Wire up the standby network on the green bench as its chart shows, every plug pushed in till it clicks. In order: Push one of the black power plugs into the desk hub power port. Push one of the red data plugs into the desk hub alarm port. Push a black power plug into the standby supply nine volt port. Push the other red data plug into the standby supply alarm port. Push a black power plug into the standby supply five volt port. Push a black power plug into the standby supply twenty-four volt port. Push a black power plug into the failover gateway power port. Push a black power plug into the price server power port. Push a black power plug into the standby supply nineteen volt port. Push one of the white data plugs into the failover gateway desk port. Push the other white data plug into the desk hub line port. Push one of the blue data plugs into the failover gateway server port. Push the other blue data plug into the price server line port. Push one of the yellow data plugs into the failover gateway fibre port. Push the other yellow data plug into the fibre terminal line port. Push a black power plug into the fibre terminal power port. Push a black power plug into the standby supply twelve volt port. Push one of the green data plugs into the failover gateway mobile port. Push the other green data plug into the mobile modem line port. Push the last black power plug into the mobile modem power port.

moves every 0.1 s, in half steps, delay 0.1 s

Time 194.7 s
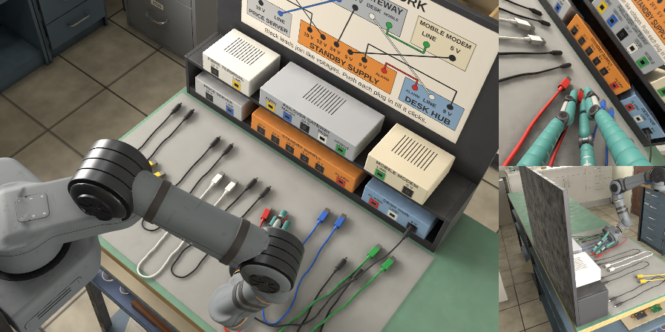C553 R529809447536532587512405530017e518728377

R498456504
R498446499
R498452499
R500472500
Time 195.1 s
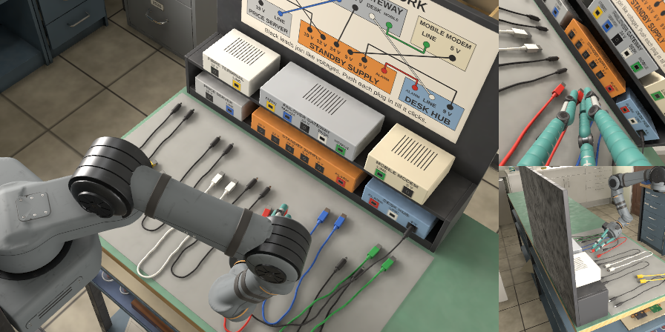C553 R529801447536535586514406532017e520719377

hold
hold
hold
hold
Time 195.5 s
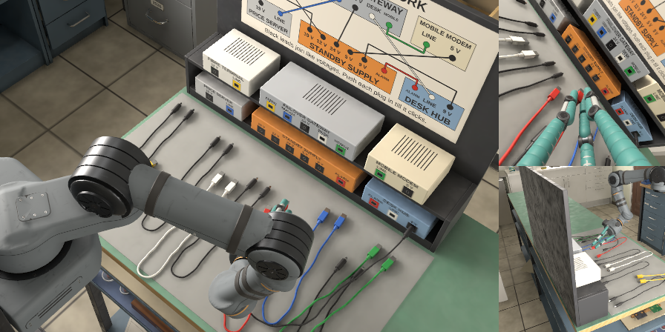C553 R529798447536534587513406531016e520716376

hold
hold
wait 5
R526496496500506500500
R557492491500512500500
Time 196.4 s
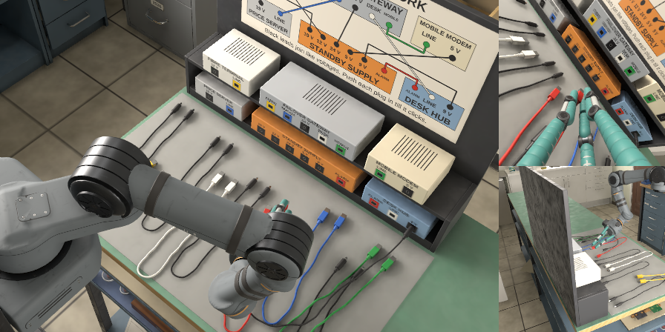C553 R531797447538534586514406531016e520716377

R583494487500516500500
R600496484500520500500
R608498481500524500500
R608502481498524499500
